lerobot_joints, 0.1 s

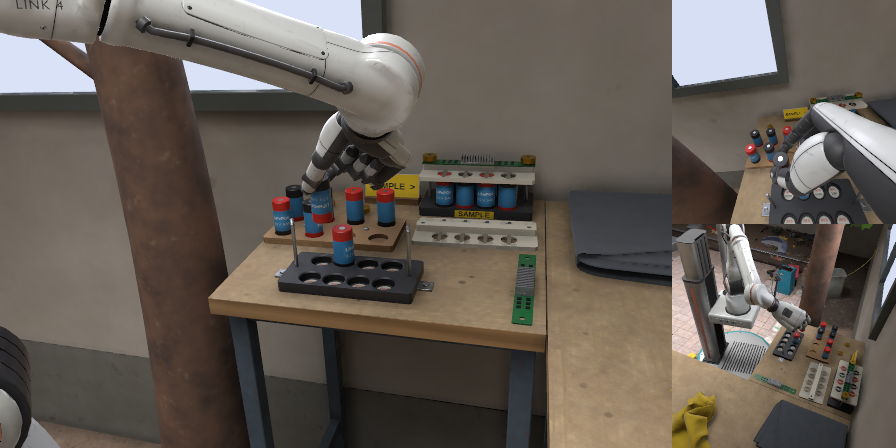R joints 59 4 109 40 73 -63, 503 -294 149, 33 59 -74, 87 -49 0, 13, tips 22 41 176, 22 88 178, 9 63 90, -14 60 80, -31 59 72. Torso joints 363. Base. Camera -345 -410 438, 91 11 -39, 9 -99 -7
{"j1.pos": 59.2, "j2.pos": 4.1, "j3.pos": 109.0, "j4.pos": 39.6, "j5.pos": 73.3, "j6.pos": -63.3, "grip.pos": 10, "thumb_x.pos": 21.6, "thumb_y.pos": 41.1, "thumb_z.pos": 176.2, "index_x.pos": 22.4, "index_y.pos": 88.0, "index_z.pos": 177.7, "middle_x.pos": 9.3, "middle_y.pos": 63.1, "middle_z.pos": 90.1, "ring_x.pos": -14.0, "ring_y.pos": 59.6, "ring_z.pos": 79.8, "little_x.pos": -31.0, "little_y.pos": 59.1, "little_z.pos": 72.2, "t1.pos": 363.4, "forward.pos": 0.0, "left.pos": 0.0, "turn_left.pos": 0.0}

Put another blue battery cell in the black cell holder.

{"j1.pos": 60.5, "j2.pos": 6.0, "j3.pos": 111.1, "j4.pos": 39.5, "j5.pos": 75.2, "j6.pos": -69.1, "grip.pos": 0, "thumb_x.pos": 23.6, "thumb_y.pos": 59.7, "thumb_z.pos": 171.3, "index_x.pos": 24.8, "index_y.pos": 71.4, "index_z.pos": 172.3, "middle_x.pos": 9.3, "middle_y.pos": 63.9, "middle_z.pos": 89.1, "ring_x.pos": -14.9, "ring_y.pos": 61.5, "ring_z.pos": 78.9, "little_x.pos": -30.3, "little_y.pos": 58.8, "little_z.pos": 72.4, "t1.pos": 363.4, "forward.pos": 0.0, "left.pos": 0.0, "turn_left.pos": 0.0}
